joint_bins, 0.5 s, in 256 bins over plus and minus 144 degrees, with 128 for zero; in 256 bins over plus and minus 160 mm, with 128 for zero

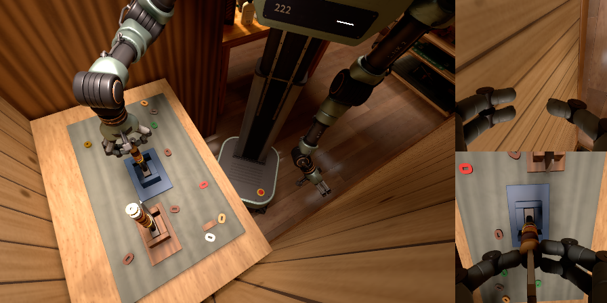R joints -4 40 111 40 -102 58, 394 -397 972, 0 -2 -100, 71 -70 2, 18, tips 0 -19 129, 12 17 130, -12 17 131. L joints -8 -7 32 -85 -51 106, 201 331 633, 18 71 -69, -77 -33 -54, 33, tips 0 26 130, 12 -24 131, -12 -24 131. Torso joints 862. Base. Camera 646 -93 1547, -49 -4 -87, -24 97 9

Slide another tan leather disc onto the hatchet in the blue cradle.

128 127 127 127 129 127 7 128 128 128 128 128 128 128 128 128 128 128 128 128 128 128 66 128 128 128 128 128 128 128 128 128 128 128 128 128
